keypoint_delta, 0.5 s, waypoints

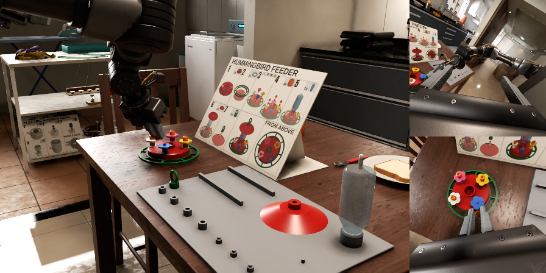R -130 325 1029, 28 83 48, 87 0 -50, 14. L -446 10 1031, 81 7 -58, -52 -36 -78, 110. Base. Camera 422, 0 31 95, 100 0 0

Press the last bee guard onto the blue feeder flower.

R517521529511500494488501507 L500500500 B500500500
